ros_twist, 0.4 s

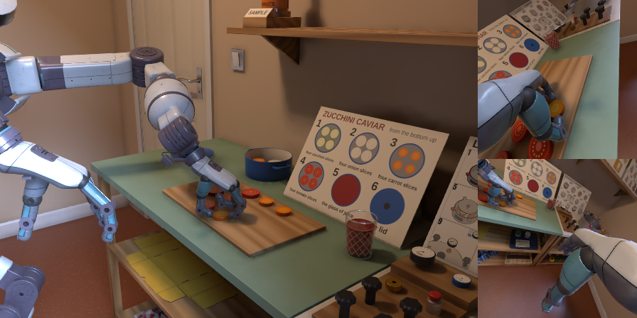R 490 -490 186, 0 0 -100, 100 0 0, 119, tips 21 -14 152, 30 130 154, 6 130 155. L 773 -110 13, 2 -1 -100, -96 28 -2, 24, tips 24 -27 135, 25 -89 137, 9 -54 90. Base. Camera 731 -1199 543, 8 95 -32, 100 -9 0

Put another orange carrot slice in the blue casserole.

right_twist: {linear: {x: 0.000, y: 0.000, z: 0.000}, angular: {x: 0.00, y: 0.00, z: 0.00}}
right_gripper: {position: 0.119}
right_thumb: {thumb_x: 0.000, thumb_y: 0.000, thumb_z: 0.000}
right_index: {index_x: 0.000, index_y: 0.000, index_z: 0.000}
right_middle: {middle_x: 0.000, middle_y: 0.000, middle_z: 0.000}
left_twist: {linear: {x: 0.001, y: 0.000, z: 0.001}, angular: {x: 0.01, y: 0.00, z: 0.00}}
left_gripper: {position: 0.020}
left_thumb: {thumb_x: 0.002, thumb_y: 0.003, thumb_z: -0.004}
left_index: {index_x: 0.000, index_y: -0.005, index_z: -0.003}
left_middle: {middle_x: 0.000, middle_y: -0.001, middle_z: -0.013}
cmd_vel: {linear: {x: 0.000, y: 0.000}, angular: {z: 0.000}}
